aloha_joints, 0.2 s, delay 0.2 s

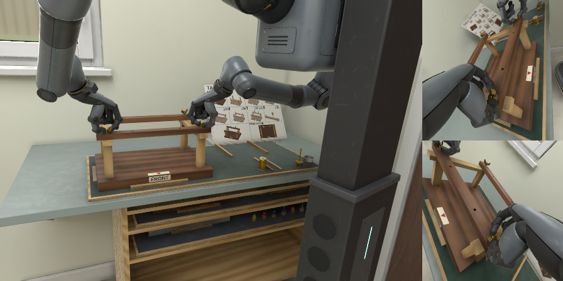R joints 21 16 -76 114 -12 -86 67, 367 111 185, 4 1 -100, 95 31 4, 4, tips 16 31 108, 25 58 108, 6 44 71, -13 40 63. L joints 20 95 -64 90 -25 43 74, 440 404 184, 1 -3 -100, -46 89 -4, 2, tips 18 -33 107, 25 -58 108, 6 -44 71, -13 -41 62. Torso joints 820. Base. Camera -419 670 432, 76 -58 -29, -60 -80 4
[0.355, 1.651, -1.110, 1.567, -0.444, 0.742, 1.288, 0.02, 0.018, -0.033, 0.107, 0.025, -0.058, 0.108, 0.006, -0.044, 0.071, -0.013, -0.041, 0.062, 0.373, 0.282, -1.334, 1.991, -0.210, -1.504, 1.172, 0.04, 0.016, 0.031, 0.108, 0.025, 0.058, 0.108, 0.006, 0.044, 0.071, -0.013, 0.040, 0.063, 0.820, 0.000, 0.000, 0.000]

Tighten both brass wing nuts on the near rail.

[0.373, 1.635, -1.114, 1.543, -0.467, 0.781, 1.277, 0.01, 0.019, -0.046, 0.102, 0.024, -0.047, 0.103, 0.006, -0.044, 0.067, -0.013, -0.041, 0.058, 0.365, 0.260, -1.330, 1.974, -0.231, -1.531, 1.199, 0.00, 0.020, 0.046, 0.101, 0.024, 0.047, 0.102, 0.006, 0.044, 0.067, -0.013, 0.040, 0.059, 0.820, 0.000, 0.000, 0.000]
